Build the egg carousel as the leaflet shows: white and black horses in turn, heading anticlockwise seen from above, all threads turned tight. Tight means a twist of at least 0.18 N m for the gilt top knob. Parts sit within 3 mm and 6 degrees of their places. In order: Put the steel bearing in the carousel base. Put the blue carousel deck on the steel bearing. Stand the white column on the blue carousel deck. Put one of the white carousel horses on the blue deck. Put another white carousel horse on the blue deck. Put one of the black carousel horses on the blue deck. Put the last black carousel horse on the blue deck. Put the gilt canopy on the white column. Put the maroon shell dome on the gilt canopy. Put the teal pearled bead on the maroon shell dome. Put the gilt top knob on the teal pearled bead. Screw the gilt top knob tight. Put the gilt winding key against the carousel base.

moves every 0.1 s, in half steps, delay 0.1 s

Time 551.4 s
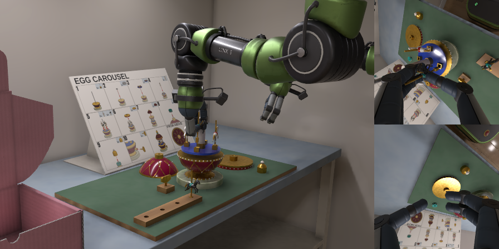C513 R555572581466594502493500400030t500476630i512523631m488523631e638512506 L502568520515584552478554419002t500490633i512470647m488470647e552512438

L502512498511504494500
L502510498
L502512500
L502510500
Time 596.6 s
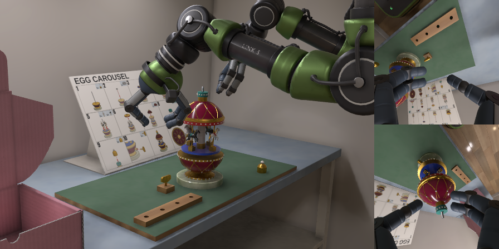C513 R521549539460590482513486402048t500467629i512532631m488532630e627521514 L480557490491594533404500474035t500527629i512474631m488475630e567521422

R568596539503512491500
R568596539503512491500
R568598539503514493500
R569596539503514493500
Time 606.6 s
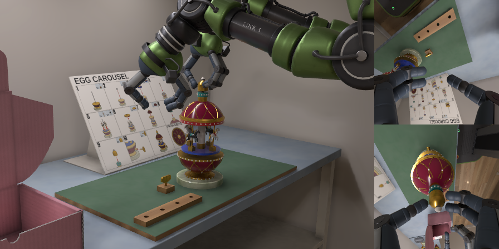C513 R505542533492597476578491438029t500477629i512523631m488522630e605508518 L480547490491594533404500473035t500527629i512474631m488475630e567511422

R505502503513466494500
R505502503513468494500
R504502501509472494500
R504502501508480497500
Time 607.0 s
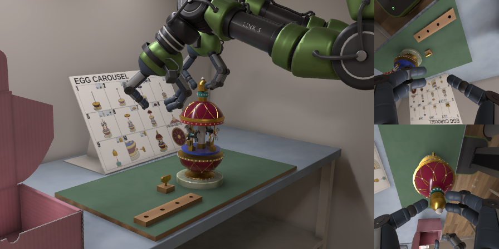C513 R506543534500598482588492454029t500477629i512523631m488522630e603508519 L480547490491594533404500473035t500527629i512474631m488475630e567511422

R502500502504486499500
hold
R502498500
hold
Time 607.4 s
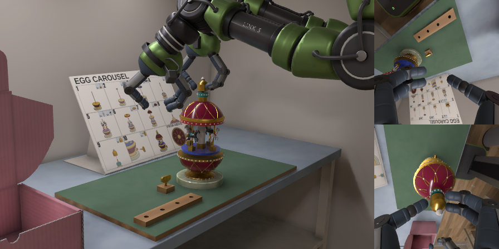C513 R506543534501599484591492459029t500477629i512523631m488522630e603508519 L480547490491594533404500473035t500527629i512474631m488475630e567511422

hold
hold
hold
R504498499
hold
hold
R504500499
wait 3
Rt500505500i500494499m500496500
R502498500500502500500
R502498500500504500500t500505500i500495500m500496501
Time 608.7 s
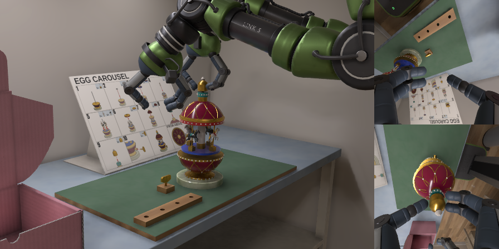C513 R506543534501599484591492459025t500479629i512521631m488520630e603508519 L480547490491594533404500473035t500527629i512474631m488475630e567511422

R502498500500510500500t500499500i500495500m500496500
R504498499500544500500t500501500i500500501m500500501
R504500499500584498500t500503498i500499499m500499499
R504500499502612500500t500507497i500497498m500497498
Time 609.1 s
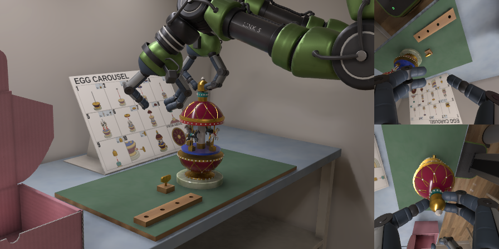C513 R506543534500599483587492451021t500480630i512517631m488518631e604508518 L480547490491594533404500473035t500527629i512474631m488475630e567511422

R502500500502624500500t500508496i500496497m500495497
R504498499502628500500
R504498499502628500500i500496498
R504498499502628500500
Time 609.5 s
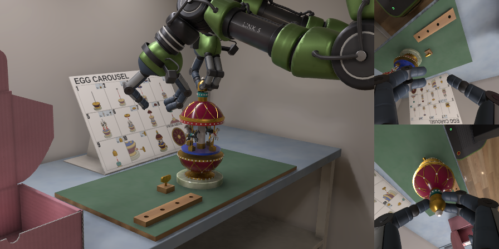C513 R506543534489599488527491404019t500482629i512517630m488518630e600507516 L480547490491594533404500473035t500527629i512474631m488475630e567511422

R504496499502622500500
R504496499502586500500i500495498
R502496502502546500500
hold
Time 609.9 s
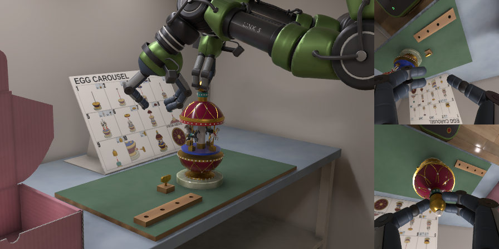C513 R506543534485599497465492406019t500482629i512517630m488518630e593504515 L480547490491594533404500473035t500527629i512474631m488475630e567511422

hold
hold
hold
hold
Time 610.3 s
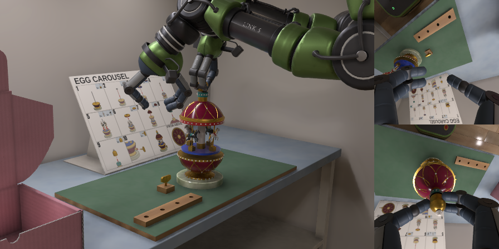C513 R506543534485599498462492408019t500482629i512517630m488518630e593504515 L480547490491594533404500473035t500527629i512474631m488475630e567511422

Rt500505498i500496498m500497499
R502498500500490500500t500502499i500499499m500499499
R502498500500456500500t500499500i500501500m500501500
R502498500498416500500t500498500i500502500m500502500
R502498500498386500500t500497500i500503500m500503500
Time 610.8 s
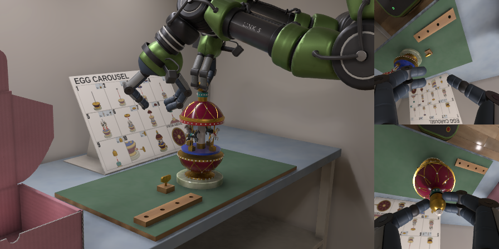C513 R506543534486599494483492402021t500480629i512519630m488519630e595505515 L480547490491594533404500474035t500527629i512474631m488475630e567511422

R502498500500374502500
R502498500500372502500
R502500500500372502500t500499500i500501500m500501500
R502498500500372502500t500499500i500501500
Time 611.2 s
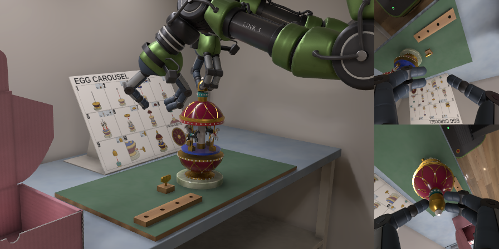C513 R506543534494599485554490417026t500478629i512521630m488521630e602507517 L480547490491594533404500473035t500527629i512474631m488475630e567511422

R500498500501380504500
R500496502501414504500
hold
hold
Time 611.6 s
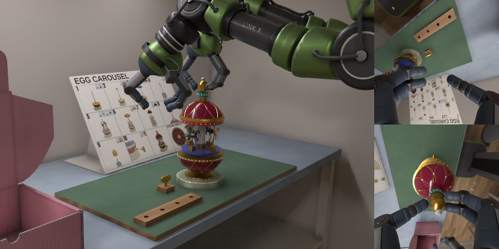C513 R506543534502599484590492458027t500477629i512522630m488521630e603508519 L480547490491594533404500473035t500527629i512474631m488475630e567511422

hold
hold
R502500500
R502500500t500505500i500495500m500495500
hold
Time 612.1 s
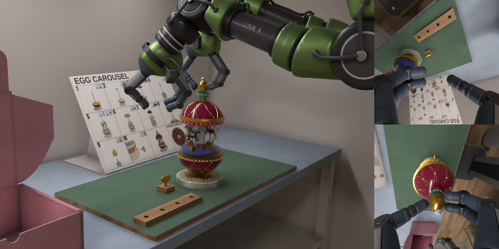C513 R506543534502599484591492459025t500478629i512521630m488521630e603508519 L480547490491594533404500473035t500527629i512474631m488475630e567511422

R502498500500502500500i500495500
R504498499500504500500t500499500i500495500m500501500
R504498499500526500500t500502499i500499499m500499499
R504500499500564500500t500505497i500498498m500496498
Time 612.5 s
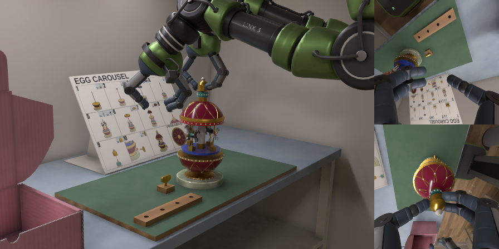C513 R506543534501599484590492457021t500480630i512517631m488519631e603508519 L480547490491594533404500473035t500527629i512474631m488475630e567511422

R504500499500600500500t500506497i500498498
R504500499502620500500t500505498m500497499
R504498499502626500500t500505498m500497499
R504498499502628500500t500506498i500497499m500496499
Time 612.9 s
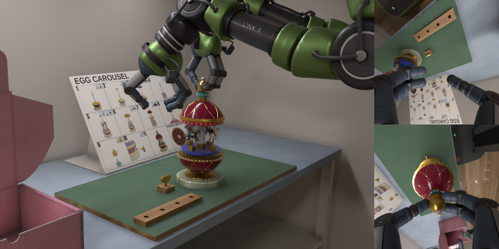C513 R506543534493599485553491416020t500481629i512517630m488518630e603508517 L480547490491594533404500473035t500527629i512474631m488475630e567511422

R504498499502628500500t500507497
R504498499502628500500i500496498m500495498
R504498499502606500500
R502498500502566500500
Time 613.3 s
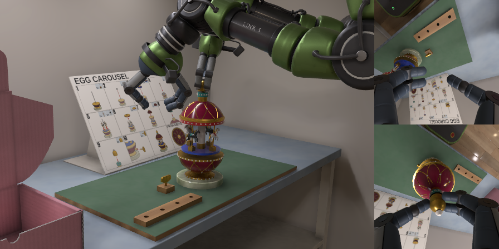C513 R506543534485599495474491404019t500482629i512517630m488518630e595505515 L480547490491594533404500473035t500527629i512474631m488475630e567511422

hold
hold
hold
hold
